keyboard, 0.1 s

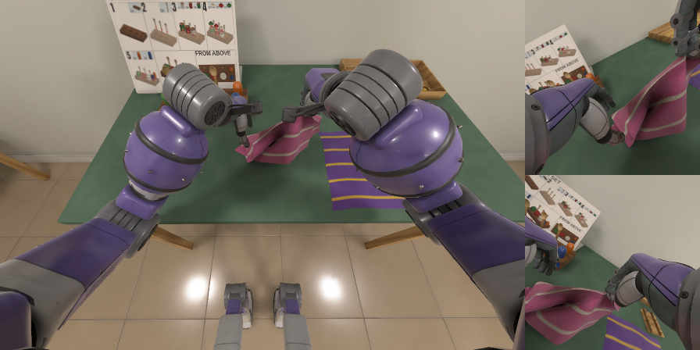R 103 277 331, 0 95 32, 1 -32 95, 0, tips 15 45 122, 23 53 125, 4 53 124, -12 49 121. L -42 353 335, 20 98 2, -1 2 -100, 53, tips 15 -13 124, 21 -81 126, 4 -81 125, -12 -81 122. Base. Head 0 60. Camera 454, 0 87 50, 100 0 0

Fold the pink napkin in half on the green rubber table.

L> d3 f7 s1 x1
